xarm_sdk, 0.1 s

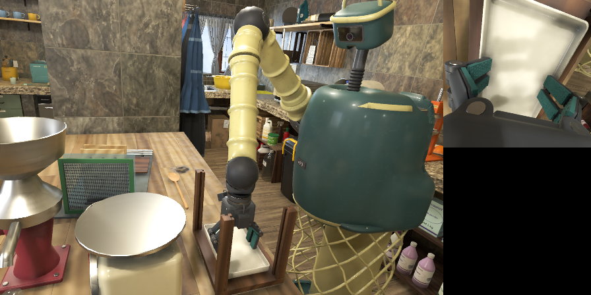R 520 236 36, 0 0 -100, -100 -7 0, 104. Base. Camera 744 831 557, -25 -91 -34, -97 24 8
arm.set_servo_cartesian([519.8, 236.2, 36.4, 179.8, 0.2, -86.0])
arm.set_gripper_position(791)
base.move(0.0, 0.0, 0.0)

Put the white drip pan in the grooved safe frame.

arm.set_servo_cartesian([519.9, 236.2, 34.2, 180.0, 0.3, -86.0])
arm.set_gripper_position(804)
